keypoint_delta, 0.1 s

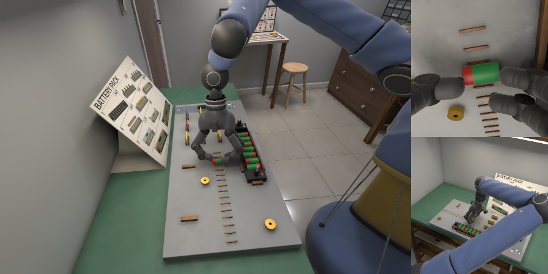R 18 467 438, 1 97 -26, 99 -5 -15, 30, tips 0 -27 158, 15 29 160, -15 21 157. Base. Camera 1332, -3 64 77, 100 5 0

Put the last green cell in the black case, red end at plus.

R503489505517499497483501502t500510496i500487496m500496500 B500500500
